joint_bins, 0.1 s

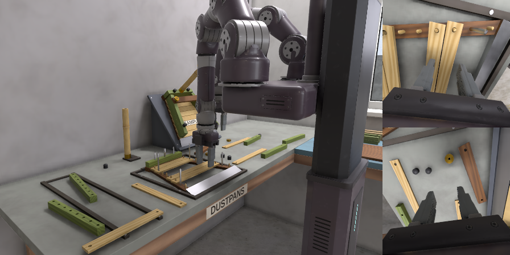R joints 3 43 23 103 1 11 86, 416 -205 132, 0 0 -100, 100 1 0, 44. L joints -33 40 56 83 -2 1 126, 314 25 41, 0 0 -100, -100 -1 0, 45. Torso joints 819. Base. Camera -307 820 388, 64 -74 -20, -75 -66 0

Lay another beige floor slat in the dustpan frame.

127 126 135 136 131 115 126 120 131 114 130 141 128 127 124 123 128 128 128 128
